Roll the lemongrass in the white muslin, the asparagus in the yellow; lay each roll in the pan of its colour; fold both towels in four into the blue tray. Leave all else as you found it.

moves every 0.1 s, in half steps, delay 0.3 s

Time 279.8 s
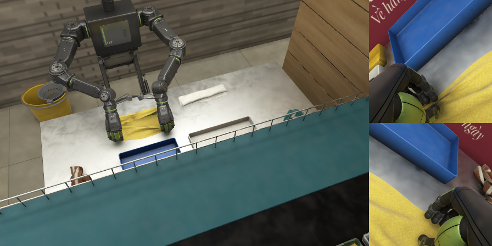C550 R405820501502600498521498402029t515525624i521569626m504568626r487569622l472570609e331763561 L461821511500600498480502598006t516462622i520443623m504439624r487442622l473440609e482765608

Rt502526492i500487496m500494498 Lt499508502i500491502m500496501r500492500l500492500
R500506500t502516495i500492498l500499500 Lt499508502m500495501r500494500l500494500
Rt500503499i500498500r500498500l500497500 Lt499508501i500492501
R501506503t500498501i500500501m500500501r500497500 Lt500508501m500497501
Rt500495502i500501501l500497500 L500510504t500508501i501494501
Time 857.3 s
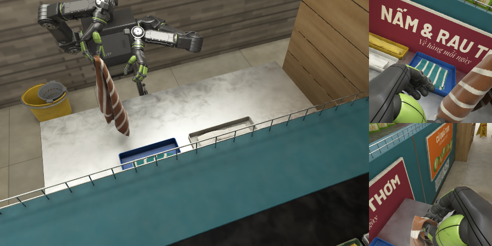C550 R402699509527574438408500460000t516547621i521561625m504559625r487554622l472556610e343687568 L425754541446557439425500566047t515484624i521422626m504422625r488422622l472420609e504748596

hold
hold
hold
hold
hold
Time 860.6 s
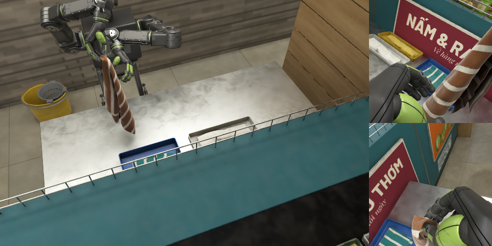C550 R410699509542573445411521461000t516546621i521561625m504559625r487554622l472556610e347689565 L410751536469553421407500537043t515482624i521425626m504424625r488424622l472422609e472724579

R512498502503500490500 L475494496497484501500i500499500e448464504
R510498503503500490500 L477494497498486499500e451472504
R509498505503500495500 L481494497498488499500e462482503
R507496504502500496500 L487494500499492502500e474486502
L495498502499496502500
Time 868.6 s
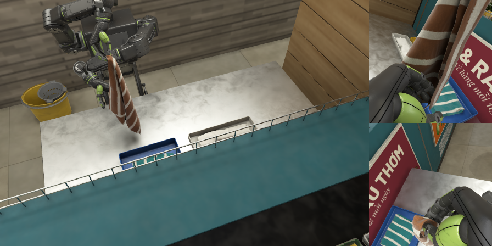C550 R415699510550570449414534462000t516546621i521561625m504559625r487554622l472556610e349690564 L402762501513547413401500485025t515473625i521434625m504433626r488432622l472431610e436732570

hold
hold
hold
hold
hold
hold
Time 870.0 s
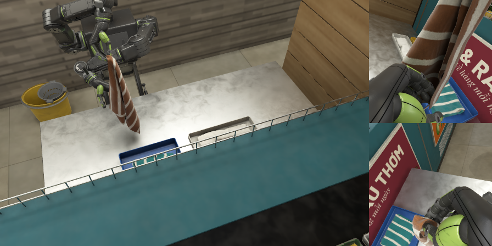C550 R415699510550570449414534462000t516546621i521561625m504559625r487554622l472556610e349690564 L403762501513547413401500485025t515473625i521434625m504433626r488432622l472431610e438732570

L509498505
hold
hold
hold
hold
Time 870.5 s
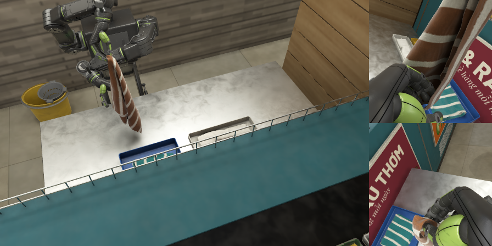C550 R415699510550570449414534462000t516546621i521561625m504559625r487554622l472556610e349690564 L405762502513547413401500485025t515473625i521434625m504433626r488432622l472431610e441731570

hold
hold
hold
hold
hold
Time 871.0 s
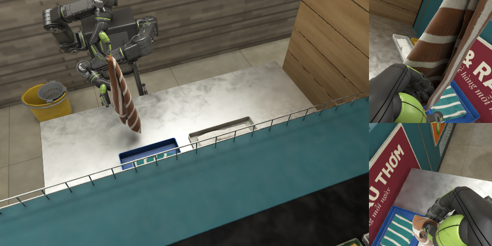C550 R415699510550570449414534462000t516546621i521561625m504559625r487554622l472556610e349690564 L406762502513547413401500485025t515473625i521434625m504433626r488432622l472431610e441731570

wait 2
L502496501
L504496497
L506498497
L507498495
L507498495
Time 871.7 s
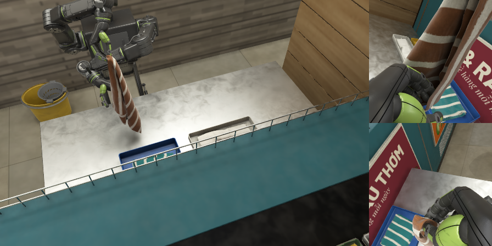C550 R415699510550570449414534462000t516546621i521561625m504559625r487554622l472556610e349690564 L406762502513547413401500485025t515473625i521434625m504433626r488432622l472431610e441731570

L507498495
L506498497
L505496498
hold
hold
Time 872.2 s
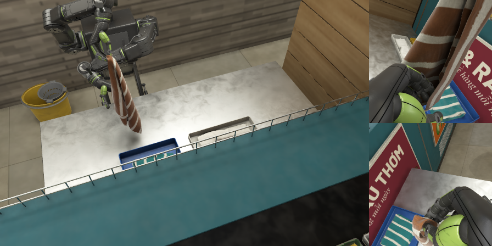C550 R415699510550570449414534462000t516546621i521561625m504559625r487554622l472556610e349690564 L407762500513547413401500485025t515473625i521434625m504433626r488432622l472431610e441731570

hold
hold
hold
hold
hold
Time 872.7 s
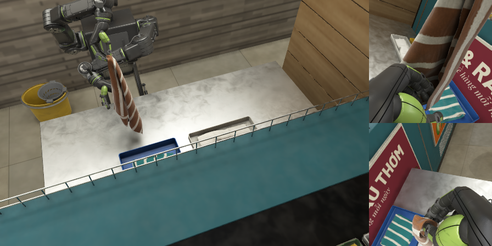C550 R415699510550570449414534462000t516546621i521561625m504559625r487554622l472556610e349690564 L407762499513547413401500485025t515473625i521434625m504433626r488432622l472431610e441731570

hold
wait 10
L501498503497498501500
L502498501494498499500m500501500r500501500
L502500501489498499500
L501500503488498498500t500499500l500501500
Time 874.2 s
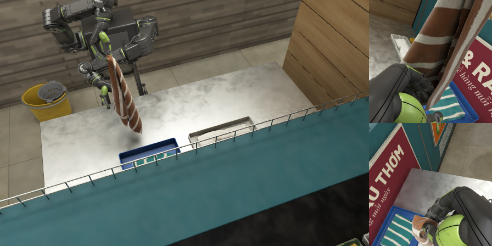C550 R415699510550570449414534462000t516546621i521561625m504559625r487554622l472556610e349690564 L407762499513547413401500485025t515473625i521434625m504433626r488432622l472431610e441731570

L501502503486498497500e497514496
L499500502485498499500
L499500502485498499500
L501500503486498497500
L501500503490498497500
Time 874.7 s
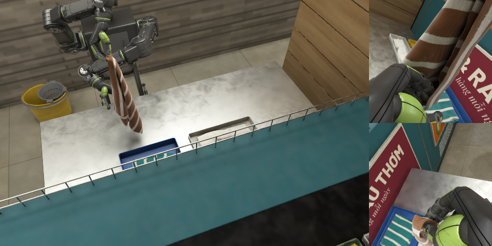C550 R415699510550570449414534462000t516546621i521561625m504559625r487554622l472556610e349690564 L407762499516537409401500483024t515473625i521434625m504434626r488433622l472431610e440733570

L502498501494498499500
L504498502496498500500
hold
hold
hold
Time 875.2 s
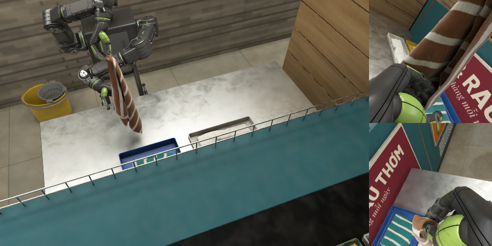C550 R415699510550570449414534462000t516546621i521561625m504559625r487554622l472556610e349690564 L407762498518528406402500481024t515473625i521434625m504434626r488433622l472431610e439735569

Lt500498500i500502500m500502500r500505500l500505500
Lt501490498i500505499m500503499r500506500l500506500
Lt500496500i500504500m500504500r500503500l500503500
Lt501489497i500506499m500504499r500504500l500503500
Lt499501500i500499500m500501500r500502500l500501500
Lt499503501i500499500r500499499l500499500
Lt499504502i500500501m500501501r500502500l500503500
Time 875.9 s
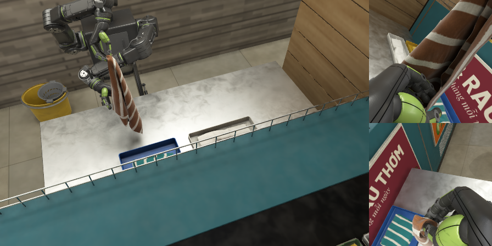C550 R415699510550570449414534462000t516546621i521561625m504559625r487554622l472556610e349690564 L408762499518528406402500481014t516466624i521438625m504437625r488438622l472436610e439735569

Lt500494498i500504499m500502499r500503500
Lt500497500i500504500m500504500r500502500l501502500
Lt501490497i500505499m500503499r500503500l501503500
Lt502482493i499509497m500505498
Lt500498500i500501500m500501500r500504500l500504500
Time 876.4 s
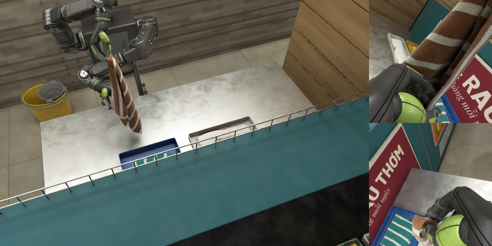C550 R415699510550570449414534462000t516546621i521561625m504559625r487554622l472556610e349690564 L408762499518528406402500481008t515463623i521441625m504440625r488442622l472440610e439735569

Lt500497499i500503499m500501500
Lt501495498i500505498m500501500
Lt501491497i500507498m500503499r500501500
Lt502481491i499512495m500506498r500501500
Lt503475487i499516493m500507497l500501500
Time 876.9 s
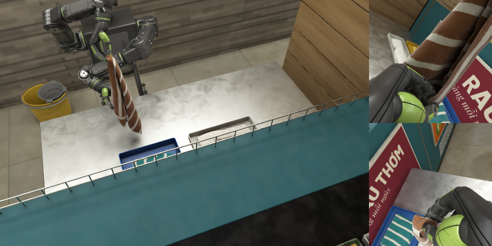C550 R415699510550570449414534462000t516546621i521561625m504559625r487554622l472556610e349690564 L408762499518528406402500481000t515458622i521443625m504443624r488446622l472444610e439735569

Lt504474486i499517493r500501500
Lm501506498r500501500l500501500
Li498518493r500502500l500501500
Lt503476487i497519492m501506498l500502500
hold
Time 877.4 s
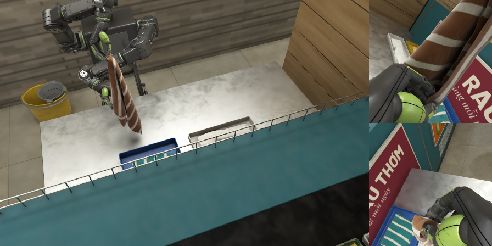C550 R415699510550570449414534462000t516546621i521561625m504559625r487554622l472556610e349690564 L408762499518528406402500481000t516455621i522443625m504447623r488447622l472445610e439735569

Lt503477487i495518492r500501500
Lr500501500l500501500
Li497519492m500507497
hold
hold
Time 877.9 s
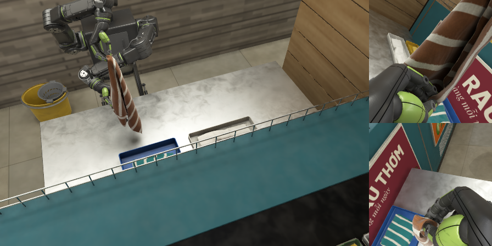C550 R415699510550570449414534462000t516546621i521561625m504559625r487554622l472556610e349690564 L408762499518528406402500481000t515451620i522444625m505448624r488449622l472447610e439735569

Li502520492r500501500
Ll500501500
Lt506476487
hold
Lm500508496
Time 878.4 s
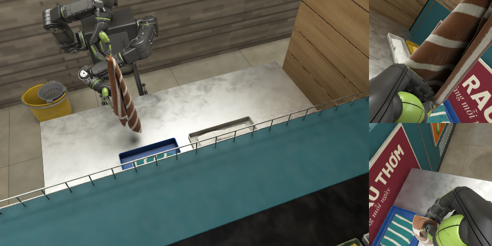C550 R415699510550570449414534462000t516546621i521561625m504559625r487554622l472556610e349690564 L408762499518528406402500481000t514452621i522444626m504448625r488450622l472448610e439735569

Lr500501500
hold
Ll500501500
Lt504476486
hold
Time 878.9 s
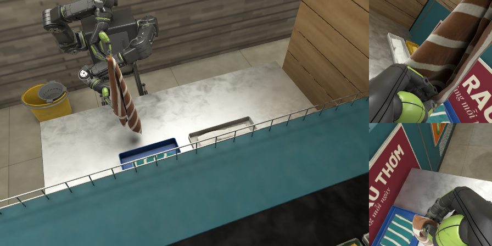C550 R415699510550570449414534462000t516546621i521561625m504559625r487554622l472556610e349690564 L408762499518528406402500481000t516451621i524445626m503449624r488451622l472449610e439735569

hold
hold
R502498501 L502496510502504501500
R500498496499498502500 L503496515504510500500e527496500
R501500489498496504500 L509494523507514499500e538492502
R502500488497496505500 L510494528510516498500
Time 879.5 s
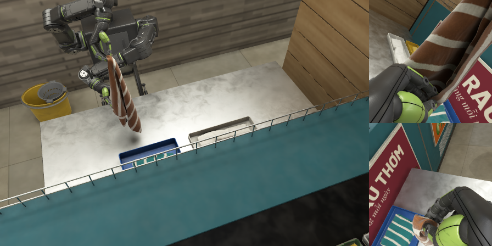C550 R415699510550570449414534462000t516546621i521561625m504559625r487554622l472556610e349690564 L408762499518528406402500481000t516451621i524445626m503449624r488452622l472450610e439735569

R501502485497496505500 L508492531512520499500
R499500484497494505500 L509492534514522498500
R497500485497494505500 L510492532513522498500
R494500486496494507500 L511492531513522496500
R490500488496492507500 L512490529513522496500e545466521
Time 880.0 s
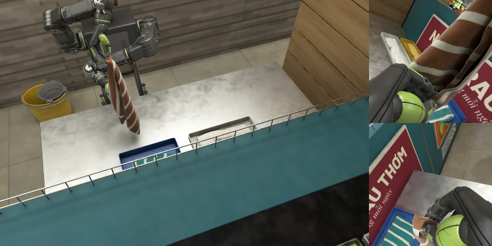C550 R415700506549571449414530459000t516546621i521561625m504559625r487554622l472556610e349691563 L408761504506535406400501494000t516451621i524445626m503450624r488452622l472450610e448732570

R489500492496490507500 L514488525513522493500e542458527
R485502494496490507500 L516486522514522491500e544464528
R482502495496490507500 L516486522514522491500
R479500496496488507500 L518486518512522490500
R479500498496488507500 L519486516510522489500
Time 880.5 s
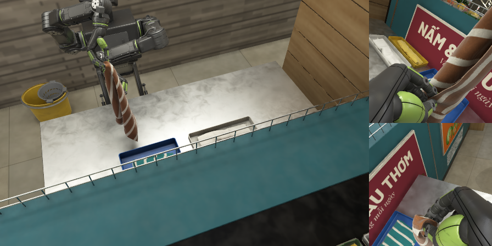C550 R413700502548572451415524452000t516546621i521561625m504559625r487554622l472556610e347692562 L411760512488546412401505516000t516451621i524445626m503450624r488452622l472450610e461724575

R478500500496488507500 L519484515510522489500
R479500501496488507500 L519482515511522488500
R487500502 L520484513509522487500
R494498503499496502500 L520484513507522486500
R496498503 L522484514507520486500
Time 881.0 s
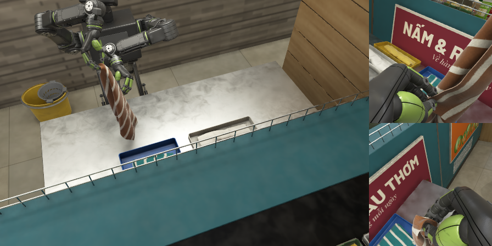C550 R407701500548574454420517443000t516546621i521561625m504559625r487554622l472556610e339693560 L415757517476557422408511537000t516451621i524445626m503450624r488452622l472450610e474718583

R495498502499498502500 L522482514507520486500
R486500502495494504500 L520482513507522486500e542502531
R477502501495488506500 L519482512506520485500e540506528
R471506503496484507500 L519482512506520485500
R471510503496484507500 L519478512505520482500
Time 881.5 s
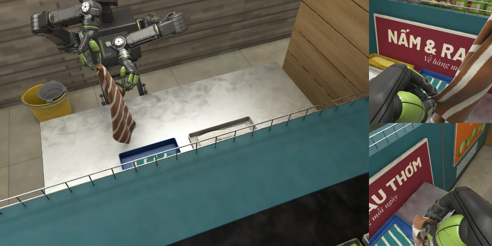C550 R405702500548575455422514439000t516546621i521561625m504559625r487554622l472556610e335693560 L420753520470567432419519555000t516450621i524445626m503450624r488452622l472450610e485715592

R473512504495484506500 L520476513503520481500
R474514507495484506500 L521474511503520481500
R476518508495482506500 L521472511503518481500
R478524507495482506500 L521470511501516480500
R482528509495482504500e457518500 L522466509499516479500
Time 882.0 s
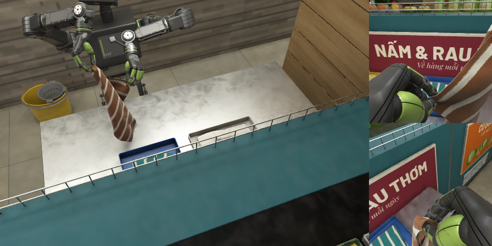C550 R398704500549576458430506429000t516546621i521561625m504559625r487554622l472556610e324695559 L426749523469575441434528570000t516450621i524445626m503450624r488452622l472450610e494715600

R484526510496484503500 L523464508498516478500
R486524510496486503500 L522462509496514478500
R489522508497488501500 L522462509496514478500
R489522508497488501500 L524460510496514478500
R489522508496488503500 L525460508493514478500
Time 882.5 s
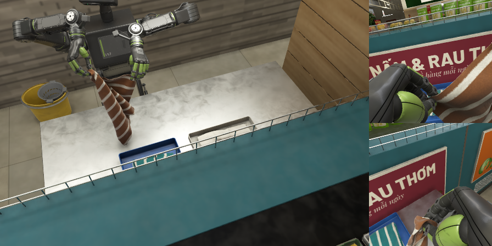C550 R393711502552576462442499418000t516546621i521561625m504559625r487554622l472556610e312700559 L432741525474580446453538580000t516450620i525445626m503450624r488452622l472450610e500713609

R489522508496488503500 L524460510491514477500
R489520508497488501500 L524460510491514477500
R491520509497488501500 L524462510491512482500e511496531
R491518509497490501500 L520468508492510485500
R492514507497492501500 L518474509493508487500
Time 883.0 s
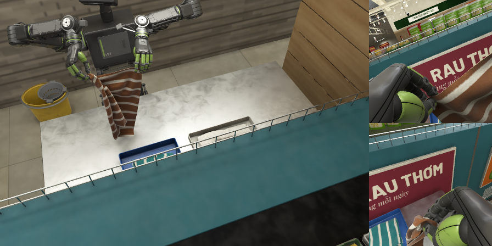C550 R390718503555576466452496412000t516546621i521561625m504559625r487554622l472556610e304705558 L439731527485582445472550582000t516450620i525445626m503450623r488452622l472450610e503712617

R493510505499494502500 L512480506494506490500
R498504504 L507488504
hold
L501498503498500499500
hold
